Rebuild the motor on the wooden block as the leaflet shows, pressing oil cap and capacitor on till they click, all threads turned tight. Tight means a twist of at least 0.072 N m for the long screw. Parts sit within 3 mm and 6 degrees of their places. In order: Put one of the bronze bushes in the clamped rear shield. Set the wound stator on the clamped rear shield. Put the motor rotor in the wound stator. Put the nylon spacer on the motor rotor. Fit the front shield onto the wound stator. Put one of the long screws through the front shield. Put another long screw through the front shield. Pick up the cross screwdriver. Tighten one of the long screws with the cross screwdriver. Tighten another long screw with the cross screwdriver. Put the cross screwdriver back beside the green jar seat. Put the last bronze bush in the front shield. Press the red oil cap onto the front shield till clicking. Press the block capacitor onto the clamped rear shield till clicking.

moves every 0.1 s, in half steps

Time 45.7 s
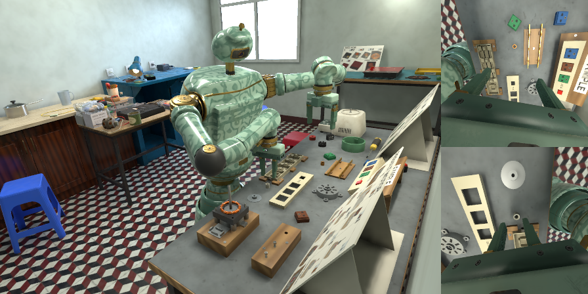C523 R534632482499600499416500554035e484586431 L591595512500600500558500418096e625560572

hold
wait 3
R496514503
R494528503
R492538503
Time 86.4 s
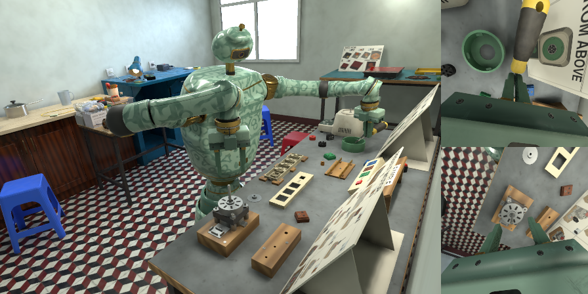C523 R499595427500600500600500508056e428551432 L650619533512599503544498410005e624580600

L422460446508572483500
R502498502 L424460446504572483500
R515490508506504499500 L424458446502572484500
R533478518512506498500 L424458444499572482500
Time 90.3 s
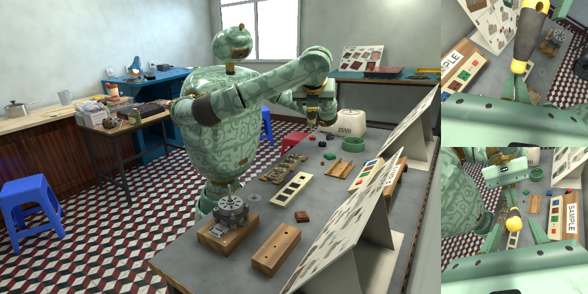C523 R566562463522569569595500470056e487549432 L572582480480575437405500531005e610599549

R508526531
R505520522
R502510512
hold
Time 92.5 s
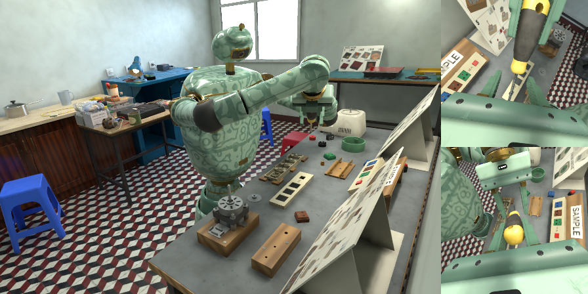C523 R568568469522569569595500470032e487552431 L572582480480575437405500531056e610599549

hold
hold
L500500500
hold
L504486512e506490503
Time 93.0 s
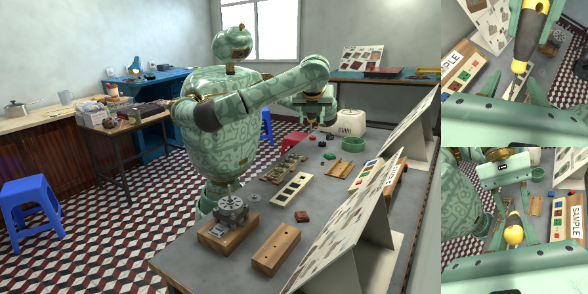C523 R568568469522569569595499470032e487552431 L572582480480574436405500531056e610600549

L509462533e526464515
L515440550e540440529
R500498502 L518430560
R491498495498498500500 L516434554
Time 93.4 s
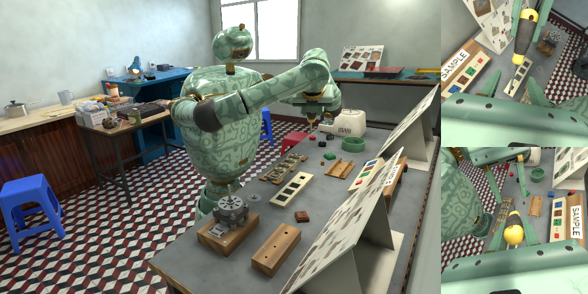C523 R568568469522569569595499470032e487552431 L575571489480574436405501531056e617589554

R476498487492498501500 L512450543
R456494476486496500500 L508470525
R437492466480494501500 L501486510
R422492460476494503500
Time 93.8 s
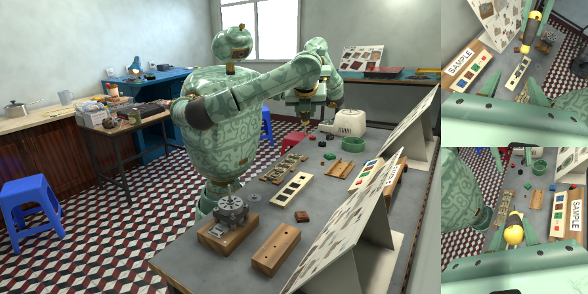C523 R560567464520575563596497473032e480549429 L577564495480574436405500531056e621581559

R413492456472494504500
R409492456472492504500
R409494456473492506500e428464502
R411498456471492506500
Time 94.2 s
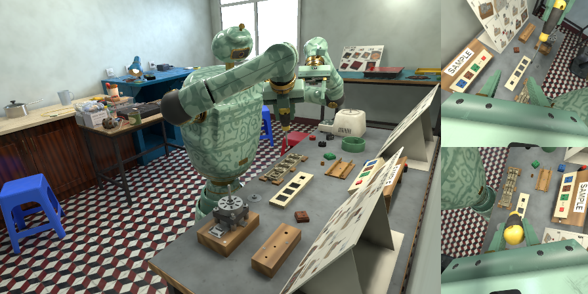C523 R541566455516587547597494478032e465543428 L577564495480574436405500531056e621581559

R411498458471492506500
R410500460471492506500
R410502460473490508500
R412504460473490508500
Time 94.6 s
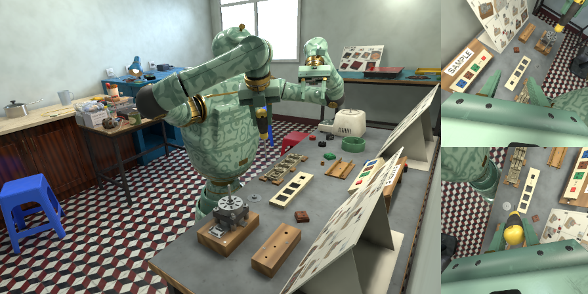C523 R522567446510595529599494485032e450539430 L577564495480574436405500531056e621581559

R412506460471492508500
R410508462471492508500
R410508462473492510500
R423518466477490509500
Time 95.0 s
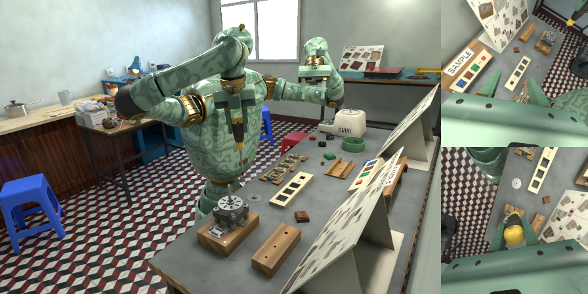C523 R504569438504599509600497492032e434540434 L577564495480574436405500531056e621581559

R442534476481490507500
R466542485489492506500
R485538494494494503500
R496526499
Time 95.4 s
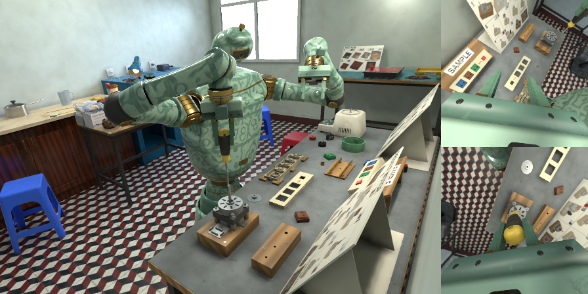C523 R496576435500600501600500498032e427544435 L577564495480574436405500531056e621581559

R500510500500498500500
hold
hold
hold
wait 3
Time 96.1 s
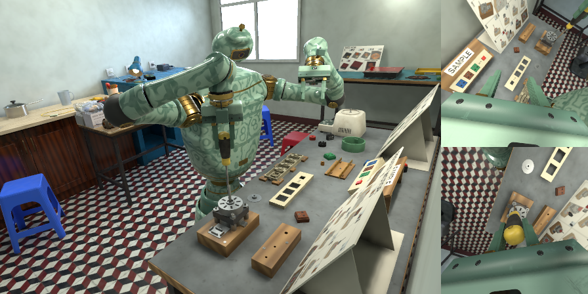C523 R496579434500600500600500499032e427545435 L577564495480574436405500531056e621581559

R498502502500534500500
R499504504500570498500
R499506504500584498500
R499506504498582500500
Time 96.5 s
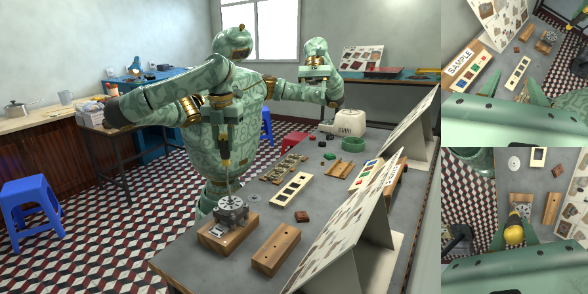C523 R495580435501600500592500460032e427546434 L577564495480574436405500531056e621581559

R500506502498584500500
R500506502500578498500
R498510502500550498500
R498514502500524500500
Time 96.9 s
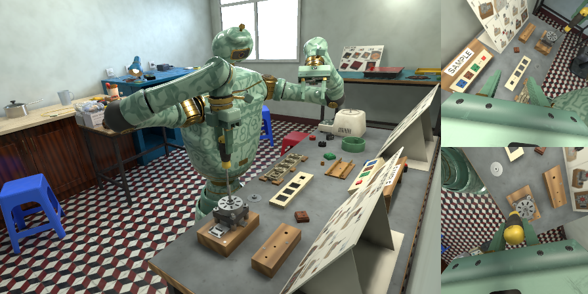C523 R495582435500600500559500419032e427549434 L577564495480574436405500531056e621581559

R500510502500532500500
R500504500500558500500e498500500
R500504500500586498500
R500504500500608498500
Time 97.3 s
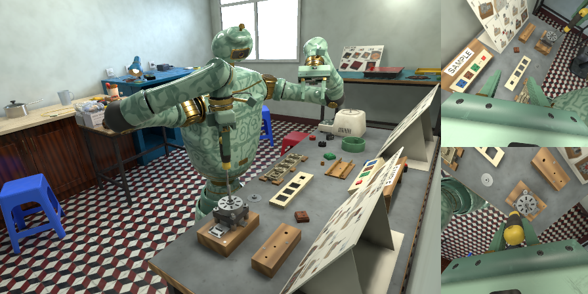C523 R495582435500600499513499401032e427549433 L577564495480574436405500531056e621581559

R500504500500616498500
R500504500500618498500
R500506500500618498500
R500506500500618498500
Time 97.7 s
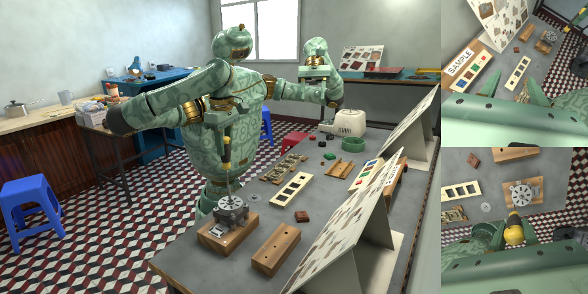C523 R495582435500600499433499426032e428551433 L577564495480574436405500531056e621581559

R500506500500620498500
R500506500502618498500e500510498
R498506500502618498500
R498506500502620498500
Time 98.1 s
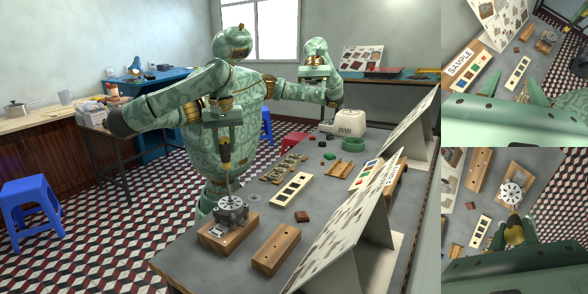C523 R495582435500600499400500503032e428553432 L577564495480574436405500531056e621581559

R500506500502618498500
R500506500502620498500
R500506500502618498500
R500506502502618498500
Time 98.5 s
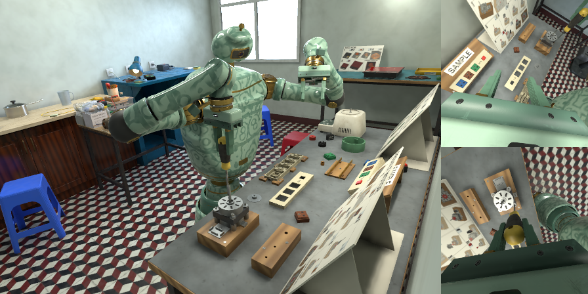C523 R495582435500600499438500579032e429555431 L577564495480574436405500531056e621581559

R500506502502620498500e500510498
R500506502502620498500
R500506502502618498500
R500506502502616498500
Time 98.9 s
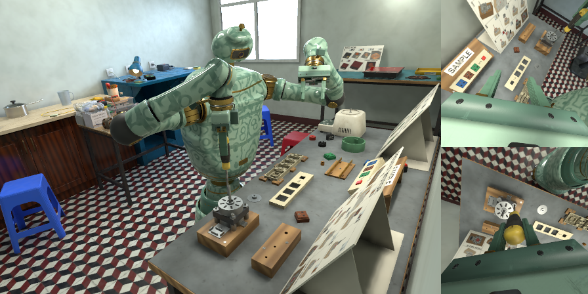C523 R495582435500600499521501598032e430557431 L577564495480574436405500531056e621581559

R500506500502600498500
R500506500502576498500
R500506500502542498500
R500506500502516498500
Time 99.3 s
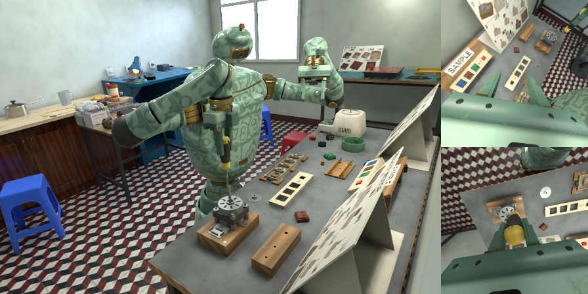C523 R495582435500600499562501578032e431559430 L577564495480574436405500531056e621581559

hold
hold
R502498502502492500500
R500492502502482500500
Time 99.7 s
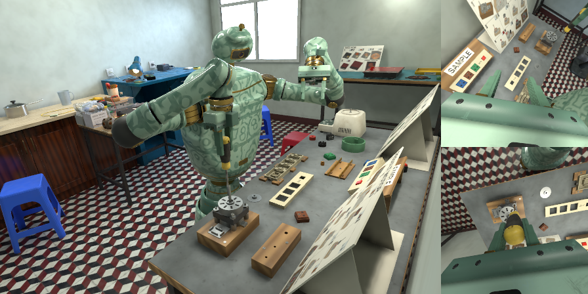C523 R495582435500600499562501579032e431559430 L577564495480574436405500531056e621581559

R500490502502462500500
R500494502502440500500
R500498500500414500500
R498498500500396500500
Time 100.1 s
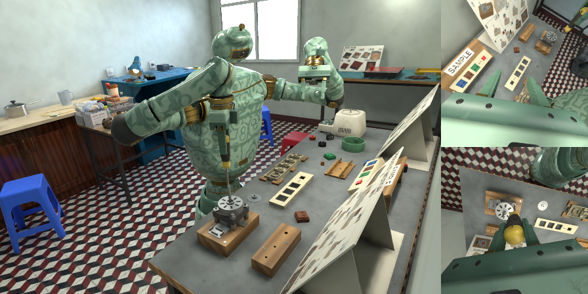C523 R495581435500600500513500599032e430557430 L577564495480574436405500531056e621581559

R498498500500388500500
R498498500498388502500
R500498500498386502500
R500498500500386500500
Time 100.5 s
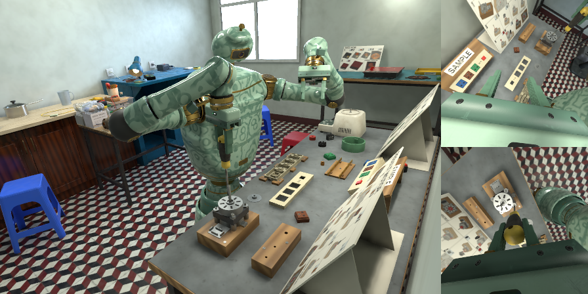C523 R495581435500600500435500576032e429554431 L577564495480574436405500531056e621581559

R500498500500386500500
R498498500500386500500
R500498500500386502500
R500498500500386502500
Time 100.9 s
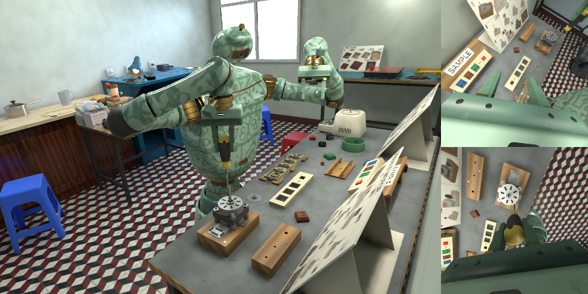C523 R495581435500600500400500503032e428552432 L577564495480574436405500531056e621581559

R500498502500386500500
R498500502500386500500
R498500500500384500500
R500498500500386502500
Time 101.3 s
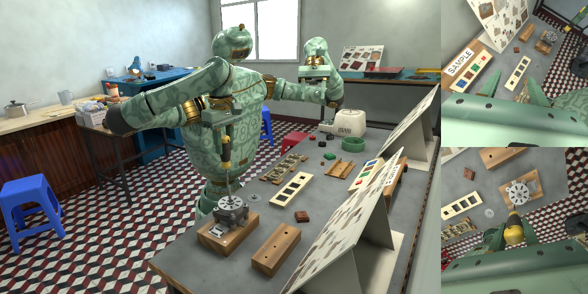C523 R495581435500600500432500427032e428551433 L577564495480574436405500531056e621581559

R500498500500386502500
R500498502500386500500
R498498502500384500500
R498498502500384502500
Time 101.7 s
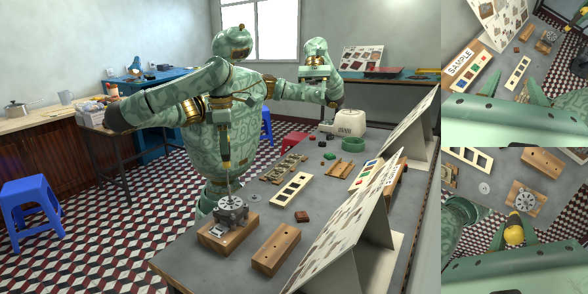C523 R495581435501600499510499400032e427549433 L577564495480574436405500531056e621581559

R498500502500386502500e497484506
R500498500502390502500
R500498500502404500500
R500498500500424500500
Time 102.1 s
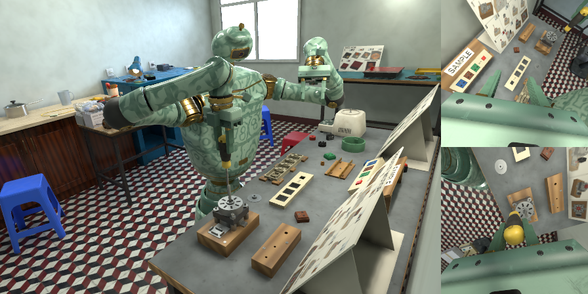C523 R495581435500600500570500429032e426547434 L577564495480574436405500531056e621581559

R498498502500458500500
R498498502500486502500
hold
R500500500500500500500
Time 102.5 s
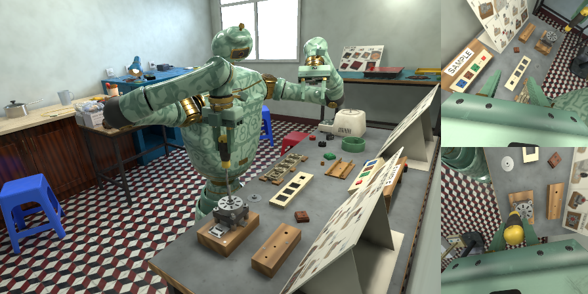C523 R495581435500600500582500443032e426546434 L577564495480574436405500531056e621581559

hold
hold
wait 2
R498502500
R498508500
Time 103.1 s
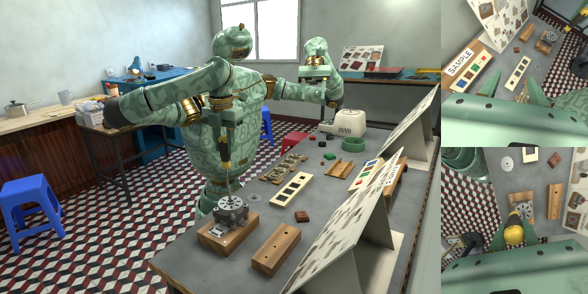C523 R495582435500600500582500443032e426547434 L577564495480574436405500531056e621581559

R498514500500506498500
R500510500500530500500
R500508500500556500500
R500508500500584500500
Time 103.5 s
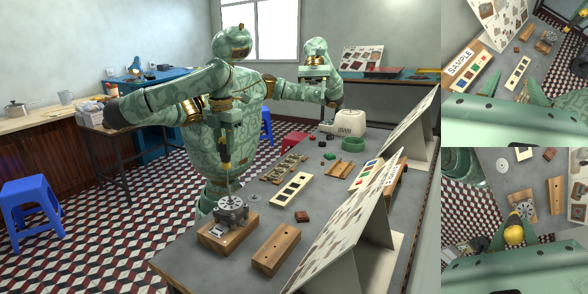C523 R495582435500600500569500428032e426547434 L577564495480574436405500531056e621581559

R498508500500606498500
R498508500500614498500
R500508500500614498500
R500508500500616498500
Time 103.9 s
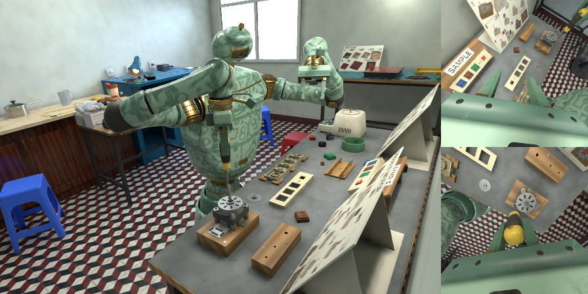C523 R495583435500600499497499400032e427549433 L577564495480574436405500531056e621581559

R500510500500616498500
R500510500500616498500e500504500
R500510498500616498500e500508498
R500510498500614498500e500510498
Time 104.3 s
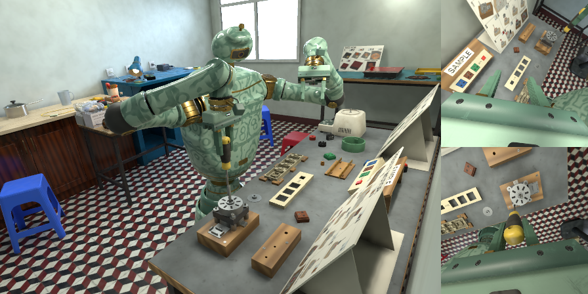C523 R495583435500600499423499436032e427550433 L577564495480574436405500531056e621581559

R500510498500614498500
R500510500500616498500
R500510500500616498500
R502510498500614498500
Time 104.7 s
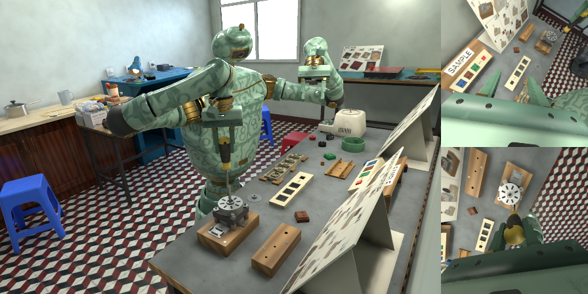C523 R495583436500600499401500515032e428552432 L577564495480574436405500531056e621581559

R500510498502616498500
R500510498502616498500
R500510498500616498500
R500510500500616498500
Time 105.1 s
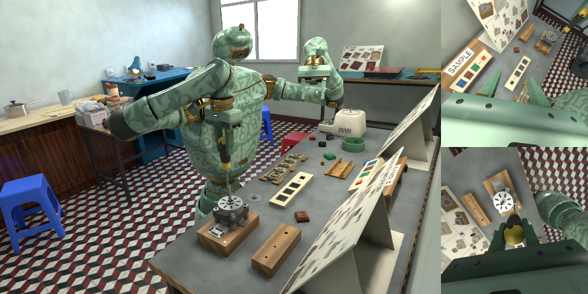C523 R495583435499600499445500583032e429554431 L577564495480574436405500531056e621581559

R500510500500616498500
R500510498502616498500e500514498
R500510498502614498500e498514498
R500510500500596498500e500514498
